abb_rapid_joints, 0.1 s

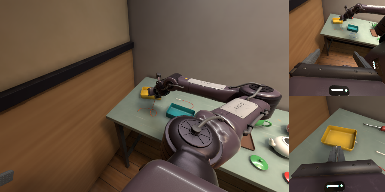R joints 92 126 -102 113 -38 -31 -66, 332 -686 96, 47 -57 -67, -78 -63 0, 6. L joints 78 47 -39 142 -67 16 -67, 301 -34 319, 7 -81 -58, -99 -11 3, 110. Torso joints 698. Camera 92 -79 573, 36 -70 -61, -89 -46 0
T_ROB_R: MoveAbsJ [92.4,125.8,-102.3,113.1,-37.8,-31.0,-66.5], vmax, fine, tool0;
T_ROB_R: g_MoveTo 5.9;
T_ROB_L: MoveAbsJ [77.9,46.7,-39.2,141.7,-67.5,15.9,-67.4], vmax, fine, tool0;
T_ROB_L: g_MoveTo 110.0;
Set_torso [698.4];

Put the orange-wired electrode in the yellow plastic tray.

T_ROB_R: MoveAbsJ [94.4,119.0,-102.1,106.7,-43.4,-36.1,-57.7], vmax, fine, tool0;
T_ROB_R: g_MoveTo 0.0;
T_ROB_L: MoveAbsJ [78.1,46.6,-39.1,141.6,-67.6,16.1,-67.3], vmax, fine, tool0;
Set_torso [697.0];
